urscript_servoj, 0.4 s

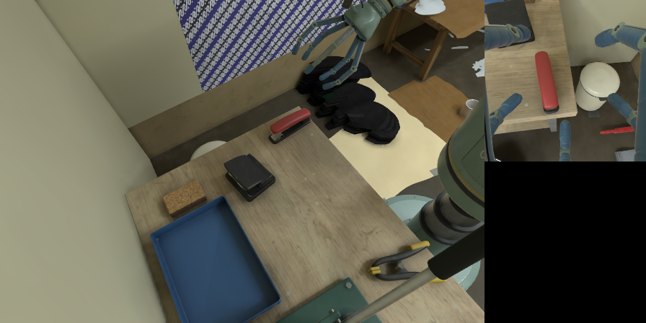R joints 88 19 11 27 67 15 -17, 270 -458 184, 78 -13 -61, -57 -55 -61, 120, tips 0 -72 192, 60 -20 192, 37 51 192, -37 51 192, -61 -20 192. Torso joints 261. Camera 681 66 774, -15 -52 -84, -88 47 -13
servoj([1.5334, 0.3314, 0.1865, 0.4667, 1.1718, 0.2604, -0.3025])
rq_move(87)
set_thumb([0.000, -0.072, 0.192])
set_index([0.060, -0.020, 0.192])
set_middle([0.037, 0.051, 0.192])
set_ring([-0.037, 0.051, 0.192])
set_little([-0.061, -0.020, 0.192])
set_torso([0.261])

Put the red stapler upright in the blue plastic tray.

servoj([1.5367, 0.3934, 0.0762, 0.4171, 1.2066, 0.2974, 0.2005])
rq_move(117)
set_thumb([0.000, -0.056, 0.192])
set_index([0.053, -0.018, 0.192])
set_middle([0.032, 0.044, 0.192])
set_ring([-0.032, 0.044, 0.192])
set_little([-0.053, -0.018, 0.192])
